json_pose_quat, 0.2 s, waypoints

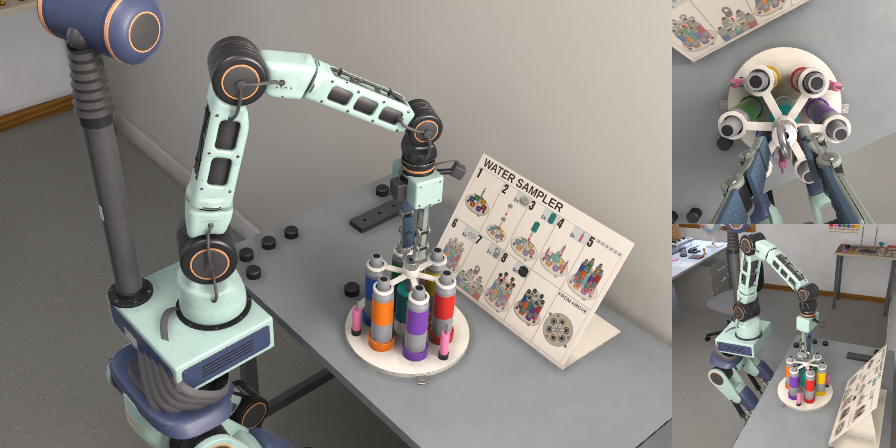R 396 -181 242, 1 0 -100, -24 -97 0, 36. Base. Camera -561 -1100 1264, 51 62 -59, 77 -64 0
{"arm": {"position": [0.396, -0.181, 0.242], "rotation": [0.001, -0.993, 0.121, -0.004], "gripper": 0.036}, "base": [0.000, 0.000, 0.000]}

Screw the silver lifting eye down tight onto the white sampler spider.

{"arm": {"rotation": [0.001, -0.993, 0.116, -0.003]}}
